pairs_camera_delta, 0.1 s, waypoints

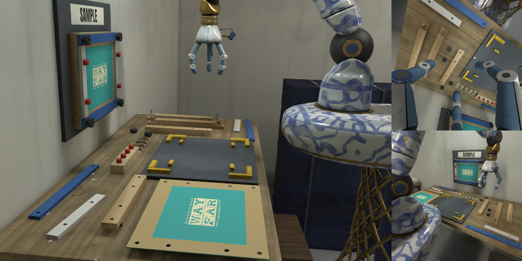R 43 -213 1333, -2 97 26, -12 25 -96, 85, tips 0 -55 147, 42 24 147, -42 24 147. Base. Camera 384, 3 -96 -27

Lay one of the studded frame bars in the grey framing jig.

position x=-25 y=+32 z=+56 rotation rx=+0.6 ry=+0.0 rz=+0.4 grip=-19 thumb thumb_x=+0 thumb_y=+10 thumb_z=+0 index index_x=-9 index_y=-5 index_z=+0 middle middle_x=+9 middle_y=-5 middle_z=+0 | base forward=+1 left=+0 turn_left=+0.1
